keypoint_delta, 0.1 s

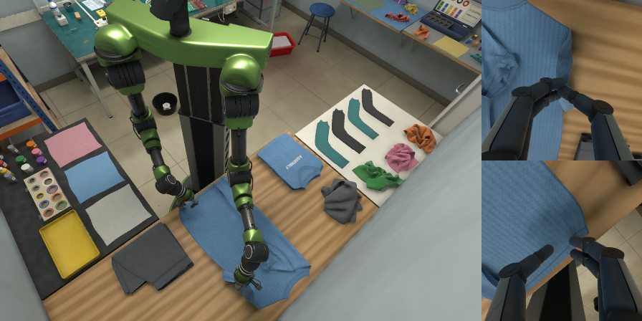R -192 1318 545, 4 100 -6, -100 4 1, 24, tips 0 -21 145, 12 20 146, -12 20 146. L 101 1239 167, 11 99 -11, -71 0 -70, 0, tips 0 2 140, 12 -3 143, -12 -7 145. Base. Camera 2160, 6 84 54, 100 -7 0

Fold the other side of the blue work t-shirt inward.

R497502490505501495488501514t500495500i500506500m500506500 L500500500t500488493i500509496m500514493 B500500500
